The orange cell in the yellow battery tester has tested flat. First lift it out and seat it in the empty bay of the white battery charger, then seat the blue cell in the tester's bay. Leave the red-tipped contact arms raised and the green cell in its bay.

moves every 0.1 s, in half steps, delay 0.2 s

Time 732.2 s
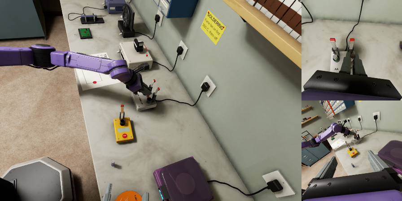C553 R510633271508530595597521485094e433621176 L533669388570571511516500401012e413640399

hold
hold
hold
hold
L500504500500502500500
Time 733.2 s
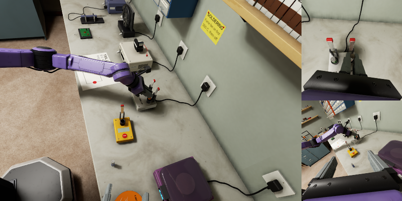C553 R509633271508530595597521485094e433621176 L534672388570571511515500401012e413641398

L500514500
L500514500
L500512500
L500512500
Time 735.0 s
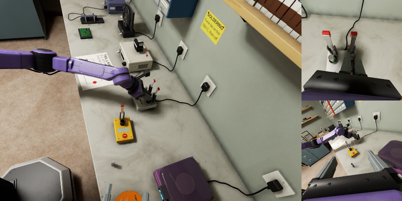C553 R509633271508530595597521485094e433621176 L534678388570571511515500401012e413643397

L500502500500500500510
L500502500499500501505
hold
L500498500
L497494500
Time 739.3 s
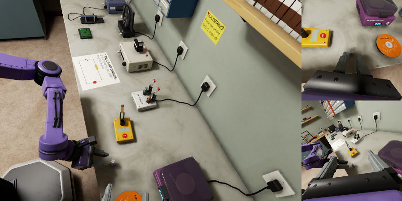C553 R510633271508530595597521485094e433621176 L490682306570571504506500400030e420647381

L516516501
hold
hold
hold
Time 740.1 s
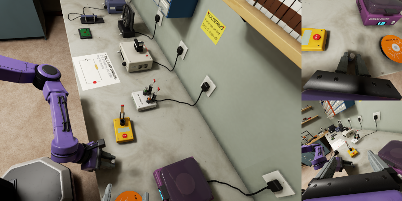C553 R510633271508530595597521485094e433621176 L496688306570571504506500400013e419650379

hold
hold
L500488500
L500476500
L500460500
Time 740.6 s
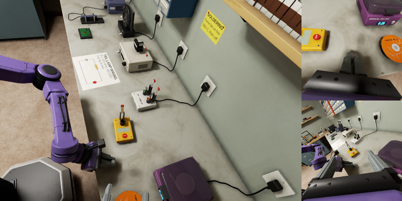C553 R509633271508530595597521485094e433621176 L496688306570571504506500400012e419649379

L499448504
L499430518500498500500e509472517
L499418538500496500500
L497430572500492500500
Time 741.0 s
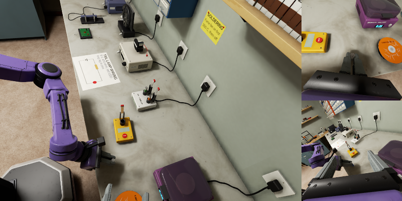C553 R510633271508530595597521485094e433621176 L496682306570571504505500400012e420647379

L495454603500488500500
L494480625500484500500
L493494632500484500500
L496500632500484500500e444502576
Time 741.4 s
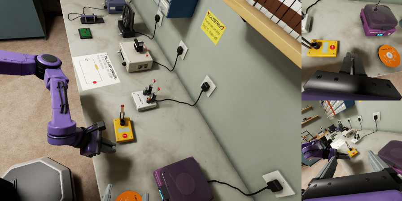C553 R510633271508530595597521485094e433621176 L495669317570571507510500400013e420641388

L499502629500484500500e442504569
L512508609500488500500e454506548
L527512584500492500500e471506528
L539516554
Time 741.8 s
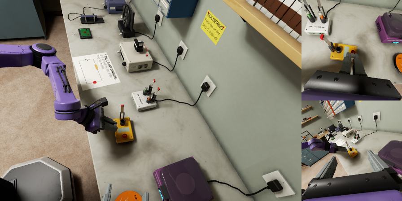C553 R510633271508530595597521485094e433620176 L495669340569571513519499402012e410641402

L542516532
L529510513
L514504505501500499500
hold
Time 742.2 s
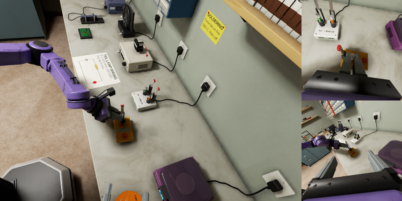C553 R510633271508530595597521485094e433621176 L500671352569571515523499403012e406642405

hold
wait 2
L499504499
L497508500
L497512500
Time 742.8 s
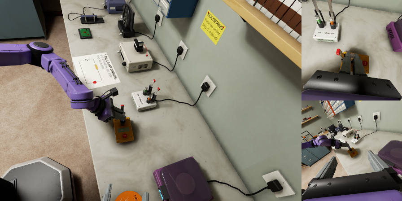C553 R510633271508530595597521485094e433621176 L502672353569571516523500403012e407642405

L499514501
L500514500
L500514500
L500512500
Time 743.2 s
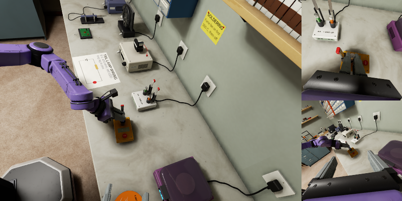C553 R509633271508530595597521485094e433621176 L502674353569571516523500403012e406643405

L500512500
L500512500
L500512500
L500514500
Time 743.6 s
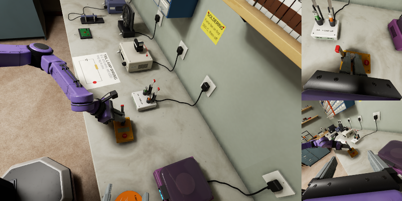C553 R510633271508530595597521485094e433621176 L502676353569570516523500403012e406644405

L499514499
L499512499501500501500
hold
L499504501
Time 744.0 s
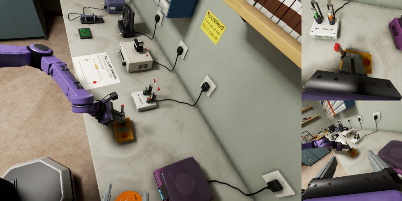C553 R510633271508530595597521485094e433621176 L502679353569571516523500403012e405645404

L499506501
L499508501
L500500500
hold
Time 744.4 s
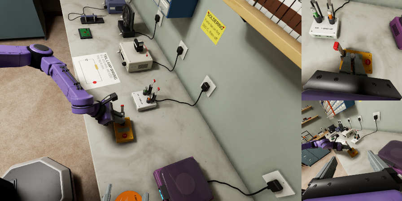C553 R509633271508530595597521485094e433621176 L502679353569570516523500403013e406645404

hold
hold
hold
hold
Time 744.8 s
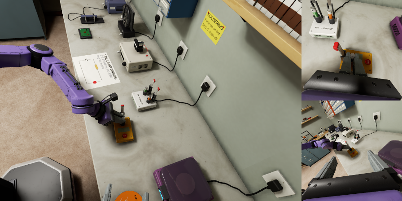C553 R509633271508530595597521485094e433621176 L502679353569571516523501403012e406645404

L500500500500500500510
L500500500500500500505
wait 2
L497498500
L490490499
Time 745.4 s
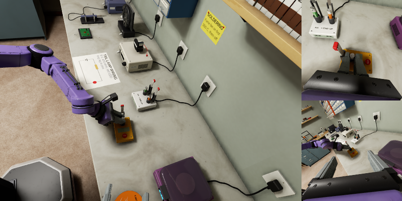C553 R510633271508530595597521485094e433621176 L502679353569571516523501403017e406645404

L479480496
L467466494
L459452491
L459432491
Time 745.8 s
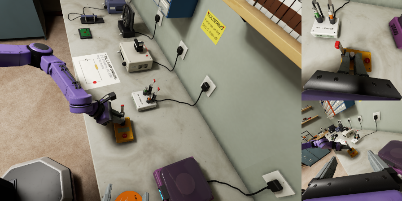C553 R510633271508530595597521485094e433621176 L499676352569571516523501403017e405643406

L466418492499500501540
L482408496499498501540
L493412499500498500540
L499426499500500500537e514466500
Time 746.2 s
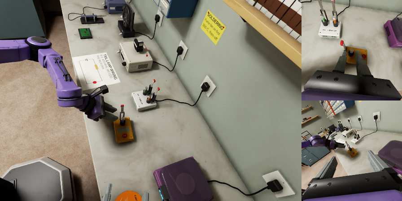C553 R509633271508530595597521485094e433621176 L493665351569571516523500403047e405639408

L500448500
L500472500
L500490500
hold
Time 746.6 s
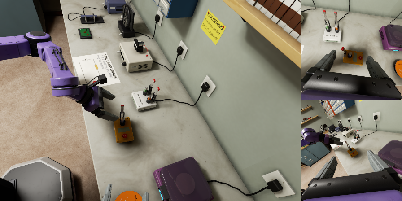C553 R510633271508530595597521485094e433621176 L492653351569571516523500403094e407632409

hold
hold
hold
hold
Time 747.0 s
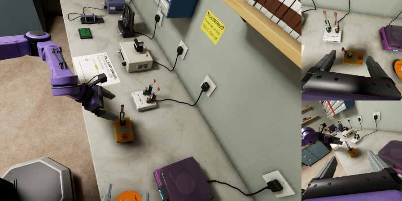C553 R510633271508530595597521485094e433621176 L492652351569571516523500403094e408631409

hold
hold
hold
hold
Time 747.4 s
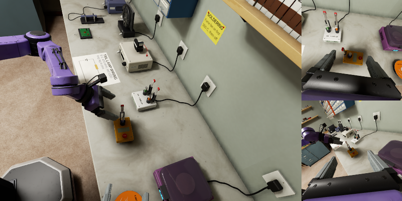C553 R509633271508530595597521485094e433621176 L492652351569571516523500403094e408631409

done
